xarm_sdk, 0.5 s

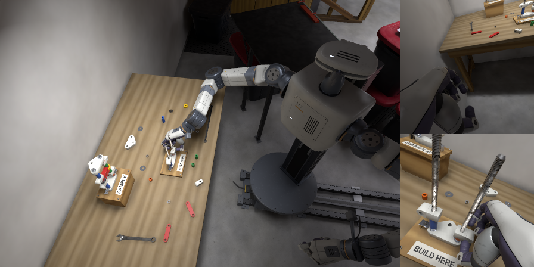R 600 -342 54, 28 20 -94, 70 -72 5, 17, tips 17 24 106, 17 70 108, 6 43 74, -10 40 65, -21 39 59. L 431 338 139, -11 -33 -94, -92 39 -3, 16, tips 18 -26 107, 17 -68 108, 6 -44 74, -10 -40 66, -21 -39 59. Base. Camera 833 285 1157, -30 -47 -83, -81 59 -4
right.set_servo_cartesian([600.0, -342.1, 54.1, 176.9, -19.8, 45.3])
right.set_gripper_position(152)
right.move_thumb(16.7, 24.2, 106.3)
right.move_index(16.9, 69.5, 108.1)
right.move_middle(6.3, 43.2, 74.1)
right.move_ring(-9.7, 40.2, 65.5)
right.move_little(-21.0, 38.7, 59.1)
left.set_servo_cartesian([430.6, 338.3, 138.9, -178.0, -20.2, -113.6])
left.set_gripper_position(138)
left.move_thumb(17.6, -25.6, 106.6)
left.move_index(17.2, -68.4, 108.1)
left.move_middle(6.5, -43.9, 74.1)
left.move_ring(-9.8, -40.0, 66.2)
left.move_little(-21.1, -38.6, 59.3)
base.move(0.0, 0.0, 0.0)

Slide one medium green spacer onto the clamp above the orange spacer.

right.set_servo_cartesian([562.0, -339.6, 83.2, 176.8, -20.4, 53.5])
right.set_gripper_position(156)
right.move_thumb(16.7, 24.1, 106.3)
right.move_index(16.9, 69.4, 108.0)
right.move_middle(6.3, 43.5, 73.7)
right.move_ring(-9.9, 40.0, 65.3)
right.move_little(-20.7, 38.8, 59.1)
left.set_servo_cartesian([430.5, 338.3, 139.0, -178.0, -20.2, -113.6])
left.set_gripper_position(134)
left.move_thumb(17.6, -25.3, 106.6)
left.move_index(17.8, -68.3, 107.8)
left.move_middle(6.5, -43.8, 73.5)
left.move_ring(-9.9, -40.0, 66.3)
left.move_little(-20.8, -38.6, 59.3)
